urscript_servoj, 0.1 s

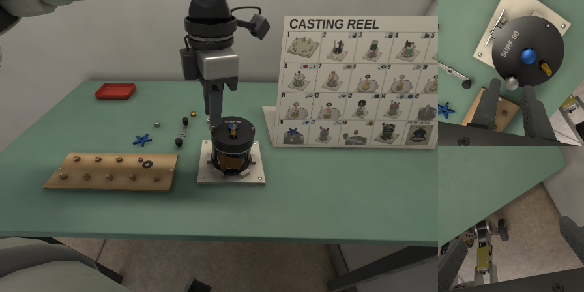R joints 130 64 -103 95 -71 112 -148, 400 -357 1075, 0 0 -100, 0 -100 0, 110. L joints 116 43 -96 112 112 -94 -163, 380 148 998, 0 0 -100, -79 -61 0, 26. Torso joints 328. Base. Head 22 45. Camera 115 30 1203, 65 26 -71, 37 -93 0
servoj([2.2631, 1.1238, -1.7931, 1.6540, -1.2339, 1.9469, -2.5799]) # right
rq_move(0) # right
servoj([2.0217, 0.7419, -1.6778, 1.9544, 1.9511, -1.6371, -2.8472]) # left
rq_move(194) # left
set_torso([0.328])
set_base([0.000, 0.000, 0.0000])
set_head([0.3794, 0.7903])

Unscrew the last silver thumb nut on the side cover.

servoj([2.0059, 0.7461, -1.6844, 1.9652, 1.9349, -1.6224, -2.8396]) # left
set_base([0.000, 0.000, 0.0001])
